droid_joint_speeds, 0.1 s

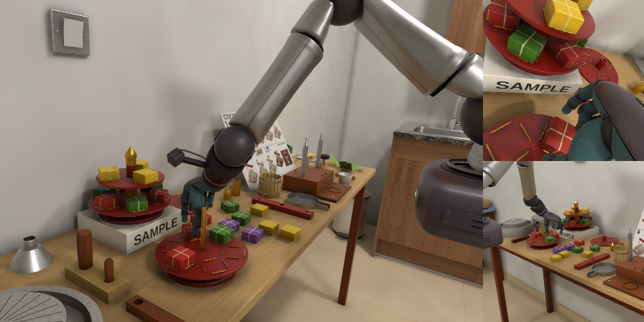R joints -9 57 25 97 82 -43 -41, 585 195 67, 7 12 -99, 86 -52 0, 38, tips 15 10 125, 15 84 125, 6 44 67, -10 41 58, -22 40 53. Torso joints 728. Base. Camera 136 725 395, 50 -83 -25, -84 -53 7

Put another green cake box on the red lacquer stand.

[0.42, -0.25, -0.07, 0.39, -0.88, 0.55, 0.69, 0.58, 0.000, 0.000, 0.000, 0.000, 0.000, 0.000, 0.000, 0.004, 0.017, 0.001, -0.008, 0.024, -0.004, 0.003, 0.018, 0.000, 0.000, 0.000, 0.00]
